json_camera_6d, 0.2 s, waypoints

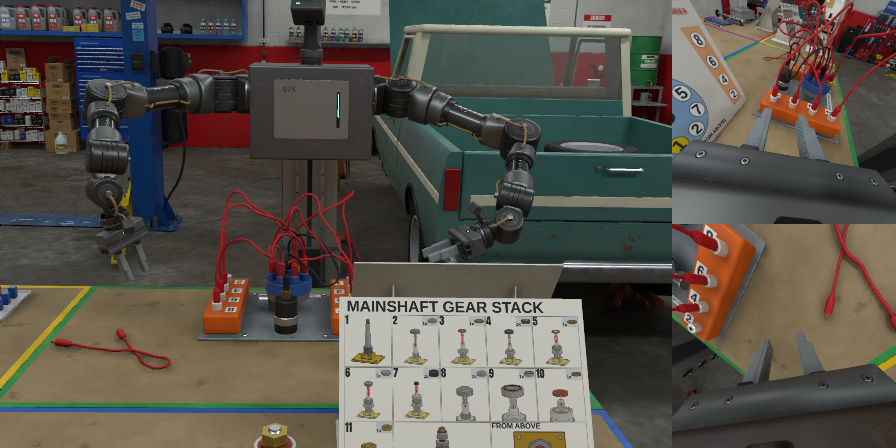R -479 114 1660, 26 90 34, -61 43 -66, 34. L 231 76 1695, -93 34 -10, -20 -26 94, 34. Base. Camera 697, 2 -96 -26
{"right": {"position": [-0.479, 0.114, 1.660], "rotation": [0.746, 0.039, -0.665, -0.614, 0.426, -0.664], "gripper": 0.034}, "left": {"position": [0.231, 0.076, 1.695], "rotation": [-0.295, -0.903, -0.312, -0.199, -0.261, 0.945], "gripper": 0.034}, "base": [0.000, 0.000, 0.000]}

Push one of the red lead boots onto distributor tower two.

{"right": {"position": [-0.498, 0.154, 1.623], "rotation": [0.640, 0.238, -0.730, -0.766, 0.275, -0.582], "gripper": 0.034}, "left": {"position": [0.231, 0.076, 1.695], "rotation": [-0.295, -0.903, -0.312, -0.198, -0.261, 0.945], "gripper": 0.034}, "base": [0.000, 0.000, 0.000]}
